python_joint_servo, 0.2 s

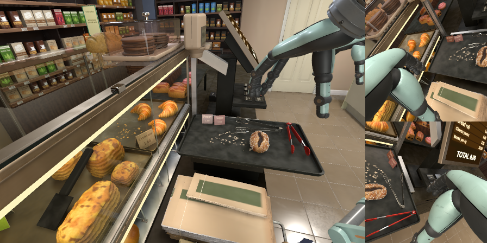R joints 140 8 -78 90 -77 103 -96, 377 68 1262, 0 0 -100, 100 0 0, 96, tips 15 -12 123, 21 106 124, 4 106 125, -13 107 122. L joints 34 127 13 98 127 -92 16, 300 433 1303, 0 0 -100, -100 -3 0, 96, tips 15 12 123, 21 -106 124, 4 -106 125, -13 -107 122. Torso joints 303. Camera 122 749 1444, 76 -41 -50, -49 -87 -4
right.servo_j([2.449, 0.142, -1.365, 1.567, -1.349, 1.805, -1.669])
right.gripper.move(0.096)
right.move_thumb(0.015, -0.012, 0.123)
right.move_index(0.021, 0.106, 0.124)
right.move_middle(0.004, 0.106, 0.125)
right.move_ring(-0.013, 0.107, 0.122)
left.servo_j([0.586, 2.224, 0.232, 1.708, 2.213, -1.601, 0.277])
left.gripper.move(0.096)
left.move_thumb(0.015, 0.012, 0.123)
left.move_index(0.021, -0.106, 0.124)
left.move_middle(0.004, -0.106, 0.125)
left.move_ring(-0.013, -0.107, 0.122)
torso.move(0.303)

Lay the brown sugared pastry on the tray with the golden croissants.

right.servo_j([2.448, 0.144, -1.365, 1.567, -1.349, 1.806, -1.670])
left.servo_j([0.557, 2.249, 0.222, 1.819, 2.184, -1.500, 0.421])
